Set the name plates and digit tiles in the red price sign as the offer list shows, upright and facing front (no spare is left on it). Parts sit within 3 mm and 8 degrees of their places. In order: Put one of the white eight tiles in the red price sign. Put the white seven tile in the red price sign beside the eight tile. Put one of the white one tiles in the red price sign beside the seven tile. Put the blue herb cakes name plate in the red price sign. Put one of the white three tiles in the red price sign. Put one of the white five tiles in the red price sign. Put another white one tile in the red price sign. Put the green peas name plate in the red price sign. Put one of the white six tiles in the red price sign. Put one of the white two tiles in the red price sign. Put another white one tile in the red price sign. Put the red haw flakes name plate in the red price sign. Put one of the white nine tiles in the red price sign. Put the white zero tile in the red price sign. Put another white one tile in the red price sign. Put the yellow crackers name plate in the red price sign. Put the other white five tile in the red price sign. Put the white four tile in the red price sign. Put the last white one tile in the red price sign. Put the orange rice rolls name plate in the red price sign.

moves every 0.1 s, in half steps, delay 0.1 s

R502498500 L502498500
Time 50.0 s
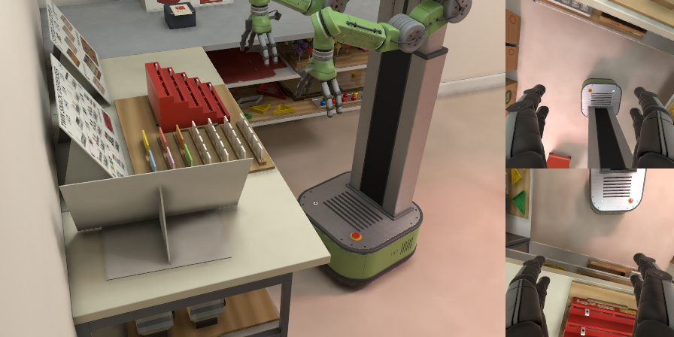C536 R506721718500600500558500419126t518426647i518574647m482574647r482426647e569686752 L552721635500600500442500581126t518574647i518426647m482426647r482574647e618678668

R502494500 L502494500
R502482500e500484500 L502482500e500484500
R502472502e500472500 L502472502e500472500
R502470502e500472500 L502470502e500470500
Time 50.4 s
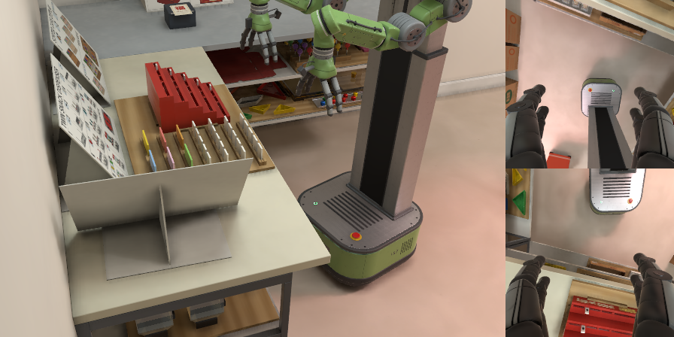C536 R506718718500600500558500419126t518426647i518574647m482574647r482426647e569684752 L552718635500600500442500581126t518574647i518426647m482426647r482574647e618677668

R502484502e500484500 L502482502e500484500
R502494500 L502494500
hold
hold
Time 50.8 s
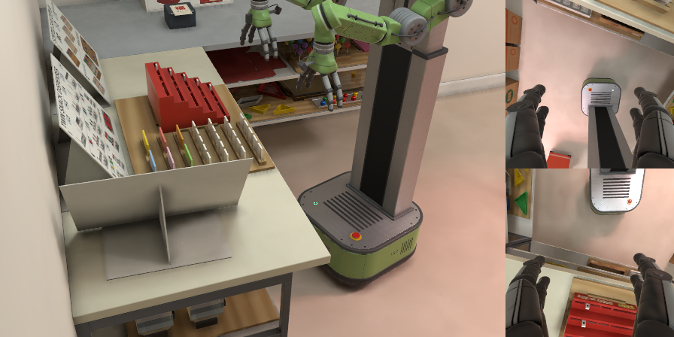C536 R506716718500600500558500419126t518426647i518574647m482574647r482426647e569680752 L552716635500600500442500581126t518574647i518426647m482426647r482574647e618673668

hold
R513496495 L511500489500496500500
R525494490 L521502472500488500500
R544490478 L537504447500480500500
